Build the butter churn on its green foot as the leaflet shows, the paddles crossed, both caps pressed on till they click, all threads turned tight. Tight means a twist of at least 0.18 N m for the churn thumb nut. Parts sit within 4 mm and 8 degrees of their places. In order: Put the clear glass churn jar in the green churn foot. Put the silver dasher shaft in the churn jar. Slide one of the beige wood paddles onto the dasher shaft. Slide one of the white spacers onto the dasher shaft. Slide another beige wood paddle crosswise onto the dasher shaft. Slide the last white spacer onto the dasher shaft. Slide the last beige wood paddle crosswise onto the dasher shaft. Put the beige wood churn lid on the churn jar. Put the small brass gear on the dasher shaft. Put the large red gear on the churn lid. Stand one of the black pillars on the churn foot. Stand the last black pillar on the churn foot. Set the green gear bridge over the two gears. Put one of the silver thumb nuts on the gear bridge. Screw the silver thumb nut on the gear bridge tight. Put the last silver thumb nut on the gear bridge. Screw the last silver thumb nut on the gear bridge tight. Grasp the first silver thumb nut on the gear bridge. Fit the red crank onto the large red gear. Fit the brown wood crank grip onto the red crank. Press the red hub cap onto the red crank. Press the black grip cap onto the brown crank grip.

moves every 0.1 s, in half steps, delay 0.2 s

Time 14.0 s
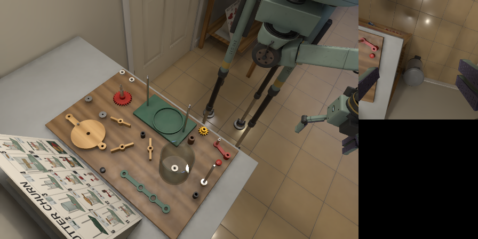C557 R611635324500600500593500463120e670612380

hold
R493494500
R481484500
R460486501500498500500
R439502499
R420518499500496500500e463488469
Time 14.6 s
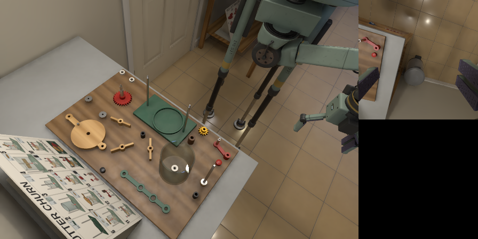C557 R608633324500600500593500463120e669611379

R404526499500496500500e454488464
R396528501500496500500e447490457
R394530500499496502500e442492457
R394532500499496502500e439494457
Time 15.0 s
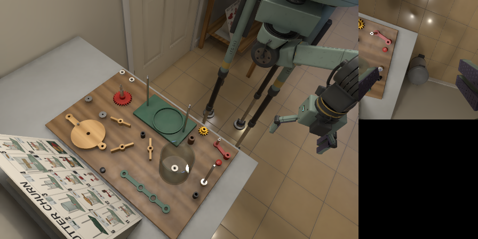C557 R590636324500600500594500466120e661608372

R396530501499496502500e434496459
R396528501499496502500e430498461
R394530500499496502500e425500462
R394530500e421508460
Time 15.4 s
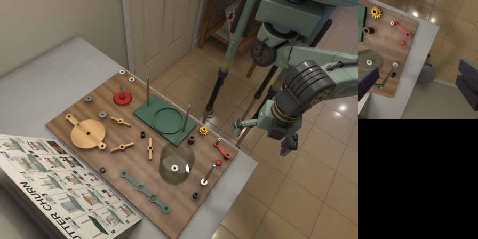C557 R568643324500600500595500469120e647607363

R395530498499496502500e417530452
R395530498499496502500
R397530499499496502500
R398530500499496502500
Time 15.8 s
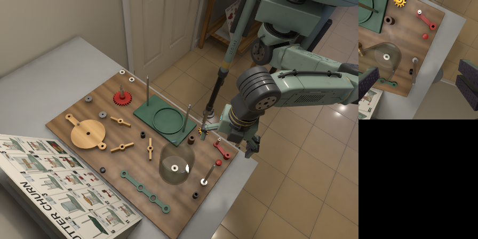C557 R545649324500600500596500472120e629609354

R403532500499496502500
R420538499e431514490
R444548498499498502500e458516492
R471548498
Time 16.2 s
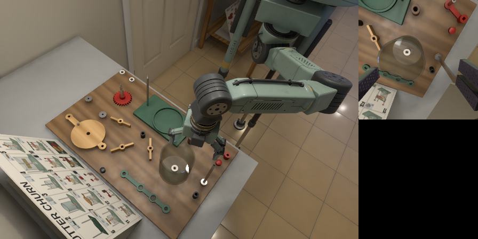C557 R523656324500600501597500474120e610614348

R488542497
R497526498
hold
hold
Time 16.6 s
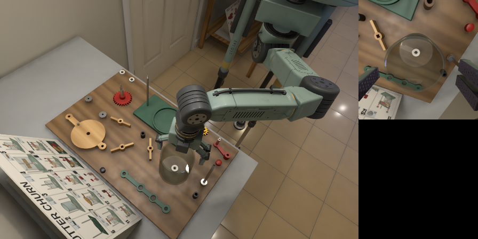C557 R518666323500600500597500475120e603617347

R500502500
R496512500
R490524501
R490536501
R496540500
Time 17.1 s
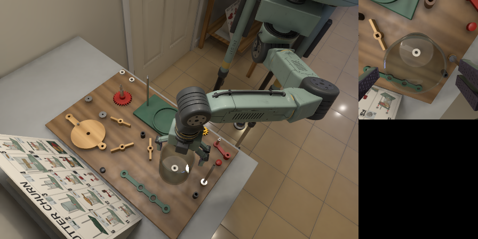C557 R517667323500600500597500475120e604619346

R500534500e507510497
R502524501
R500510500
hold
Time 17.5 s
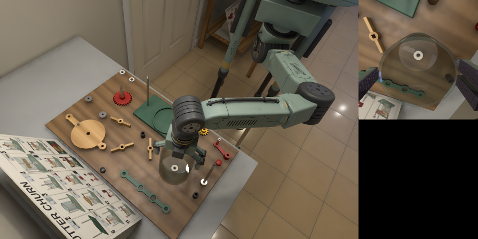C557 R516675323500600500597500475120e603622345

hold
R500500500500500500482
hold
hold
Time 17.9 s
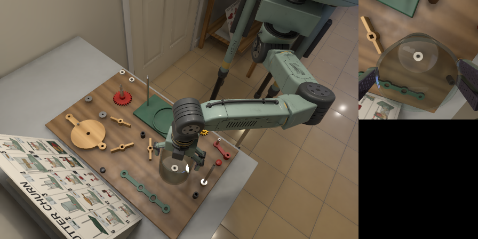C557 R516676323500600500597500475120e603623345

hold
hold
hold
hold
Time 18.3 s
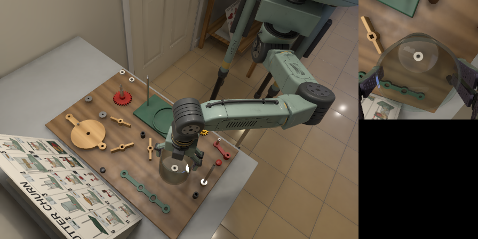C557 R516676323500600500597500475109e603623345

hold
R500500500500500500490
hold
hold
hold
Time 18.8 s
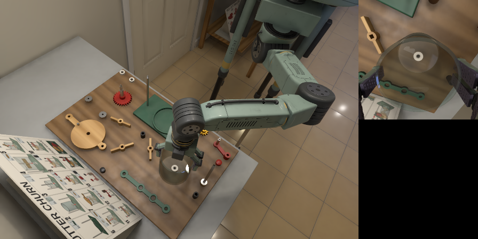C557 R516676323500600500597500475109e603623345

hold
R498484503
R493466512500496500500
R479448529500492500500
R469438546500488500500
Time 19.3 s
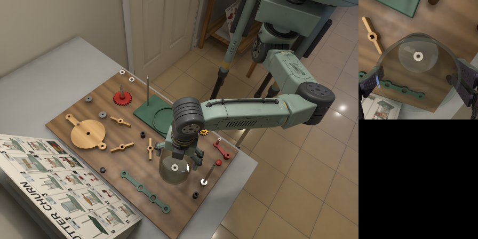C557 R516675324500600500597500476109e603622345

R464436560500484500500e472458518
R464436572499480502500e473454521
R472438579500478500500
R480442582500480500500e476484511
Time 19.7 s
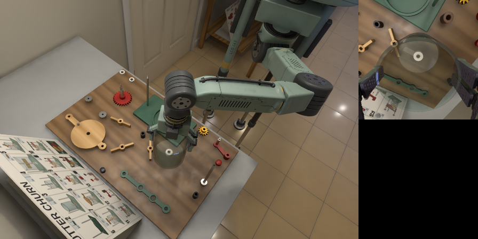C557 R509662335500600500599500486109e598616348

R488448582500478500500
R497458588500478500500
R506478584500480500500e497498501
R513502577502482501500e504516490
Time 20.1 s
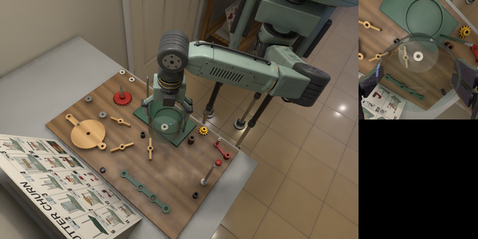C557 R505651352500600500600500503109e593610351

R514532561503484499500e509518489
R515552545503488499500e511516490
R514562535501492498500e511520490
R511560524500494500500e511520490
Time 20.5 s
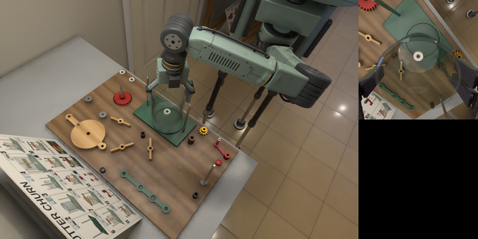C557 R507654367500600500599500516109e594611350

R507546516e505518492
R504530509e503510495
R502514504
hold
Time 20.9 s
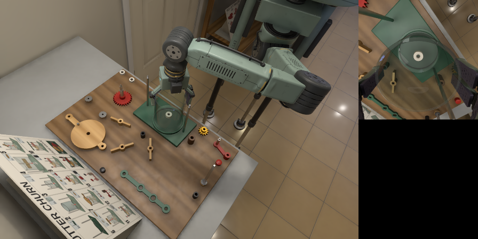C557 R509666372500600500598500519109e596615348

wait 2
R500498500
R500502500
R500506500
R500508500
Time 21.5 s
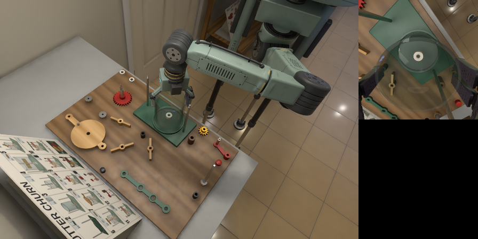C557 R510667372500600500598500519109e596616348

R499508502
R501508503
R502508501
R501508498
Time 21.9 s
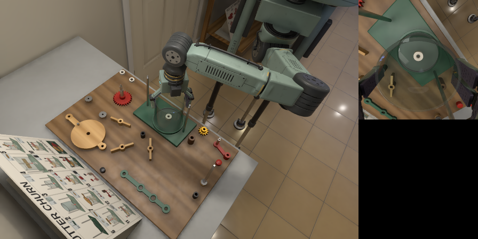C557 R509670372500600500598500519109e596617347

R500508500
R500508500
R500504500
hold
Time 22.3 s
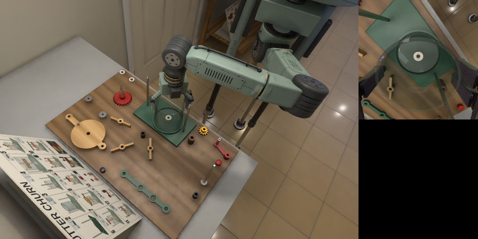C557 R509672373500600500598500519109e596618347

hold
R500498500
hold
hold
hold
R500496500
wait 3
R500500500500500500511
hold
hold
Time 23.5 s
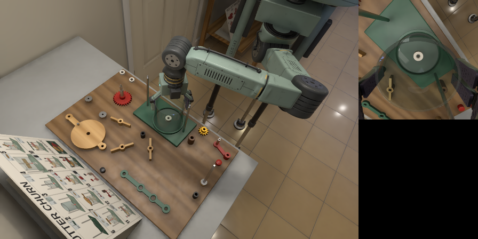C557 R509673373500600500598500519109e596618347

hold
R500496500
R500482500
R500462500500500500460
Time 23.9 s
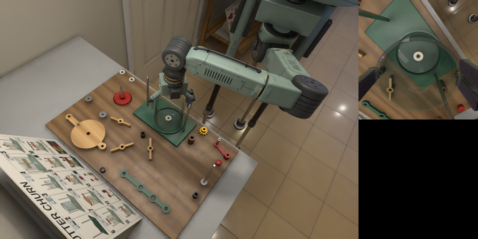C557 R509673373500600500598500519120e596618347

R501438498500500500460
R503420495500502500460
R512416477498508499460e508466514
R520422461499516497460e517474511
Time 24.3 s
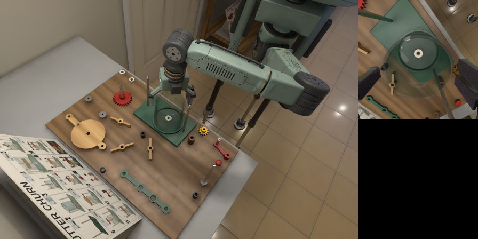C557 R509665372500600500598500519114e596615348

R528430444501522498460e526486504
R533444433500526500460
R538466420500532500460
R543490413500536500460
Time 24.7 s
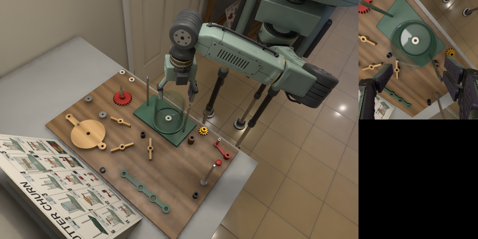C557 R513647365500600500600500509080e599610350

R545504406500536500464
R546508404498536499500e539524491
R547510407498538499500e538502500
R547510407498538499500e536496503
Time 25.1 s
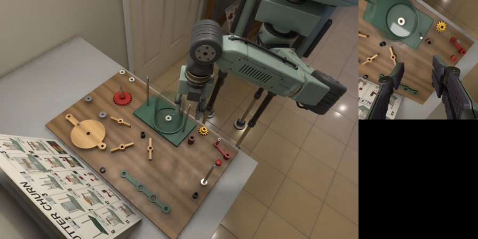C557 R522643346499600501599501483043e607615348

R548510405498538499500e528506501
R546512408498538499500e519516496
R540516417498534499500e513518494
R531518435498526499500e512504500
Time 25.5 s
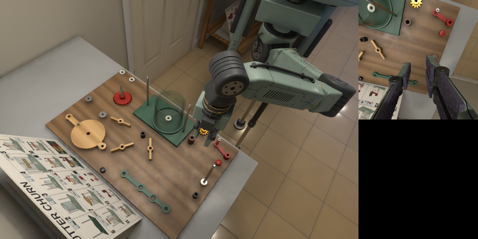C557 R533645326500600500590500457025e614616348

R520522456498518499500e511492505
R509522478497508501500e512494503
R504514490
R502504497500502500500
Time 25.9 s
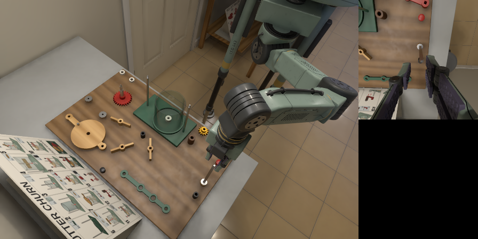C557 R540649312500600501579500439025e617618347

hold
R499500502
R499504502
R499518502
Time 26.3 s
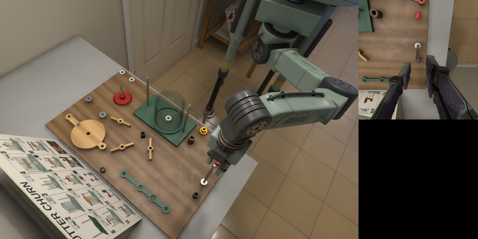C557 R540651310500600500578500438025e618618347

R498534499500502500500
R498550499500504500500
R500558500500506500500
R500558500500506500500e515526495
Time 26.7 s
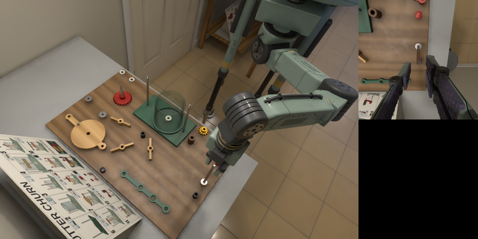C557 R540654311500600500578500437025e618620347

R500556500500506500500e512524496
R500542500e508516498
R500528500e506512499
R500512500e507510500
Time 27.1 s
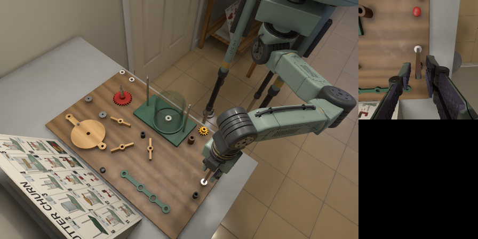C557 R540667311500600500575500434025e621626345

Re503504499
hold
R500500500500500500474
hold
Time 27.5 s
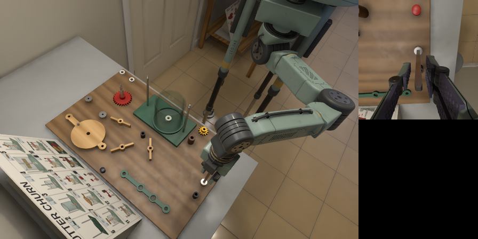C557 R540671311500600500575500434025e621628345

hold
hold
hold
hold
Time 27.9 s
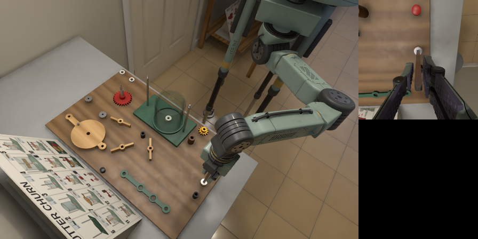C557 R540671311500600500575500434012e621628345

hold
hold
hold
hold
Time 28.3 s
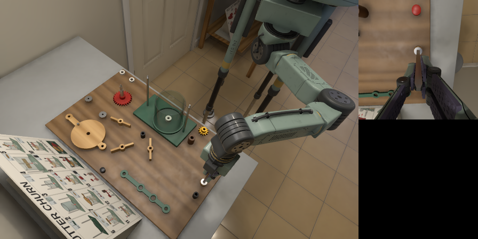C557 R540671311500600500575500434007e621628345

R500480500
R499458502
R494442510
R488434523
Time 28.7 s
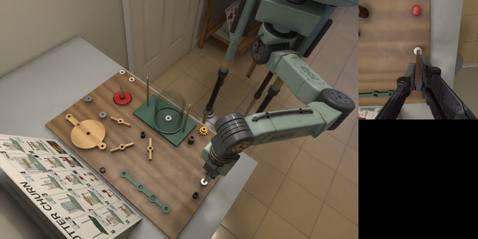C557 R540669311500600500575500434007e621627345

R474438545500498500500e482462510
R461446565e476458511
R454450577500498500500
R453450582
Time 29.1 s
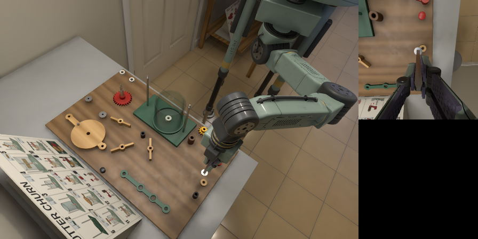C557 R537656316500600500575500434007e618621346

R452448583
R451446585500498500500
R452448583e454460516
R452450583502498501500e454458521
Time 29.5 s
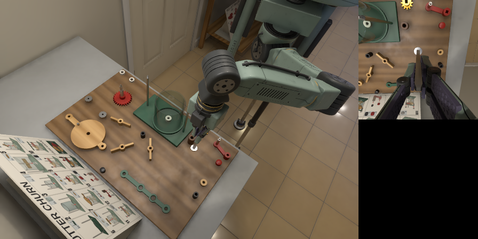C557 R527645333500600499576500435007e611614348

R451454585502498501500
R451462582
R452476581500498500500
R459496573e460482515
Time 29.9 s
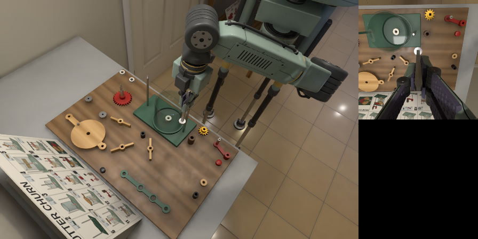C557 R517634351500600499577500436007e601605352

R469520556502498501500e474494507
R480540532
R490566512
R498586503
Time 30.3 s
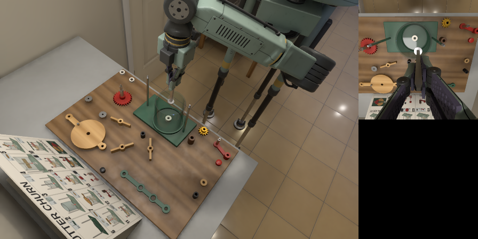C557 R508633367500600499578499437007e592602356

R502588501e511534479
R500580500e508528484
R500560500
R501540498
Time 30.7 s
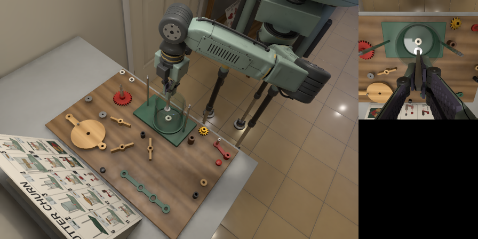C557 R506650369500600500578500438007e593609352

R501518498
R500506500
hold
hold
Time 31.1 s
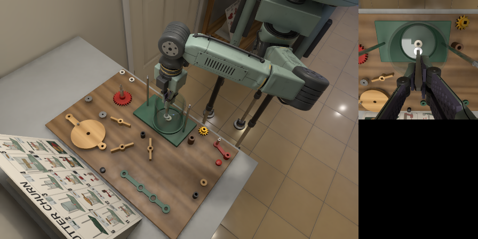C557 R506659368500600500578500437007e594613349

hold
R503500502
R506504506
R505506508
R505506508
R506506506501502498500
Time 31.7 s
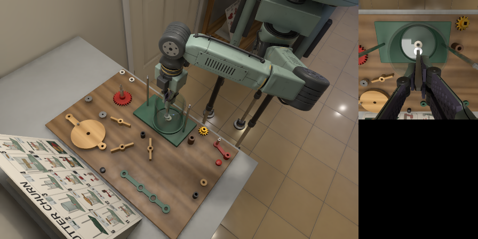C557 R507660369500600500578500437007e594613349

R506506506
R504506505
R504508505
R502508504
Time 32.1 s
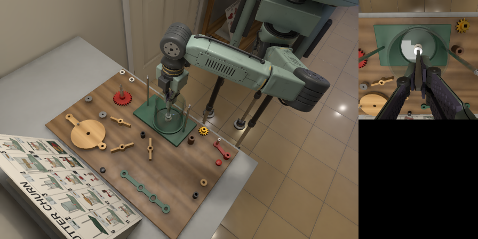C557 R508661371500600500577500437007e594614349

R501510503
R500510500
R500510500
R500510500
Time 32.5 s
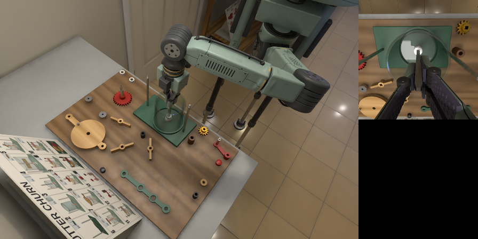C557 R508663371500600500578500437007e595614349

R500510500
R500506500
hold
hold
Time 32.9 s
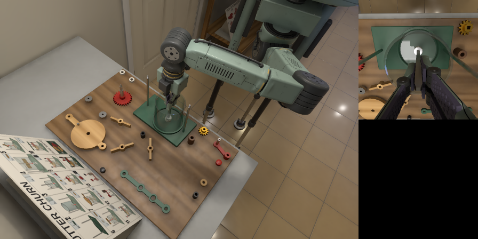C557 R508666371500600500577500437007e595615348

R500502500500500500512
hold
hold
hold
hold
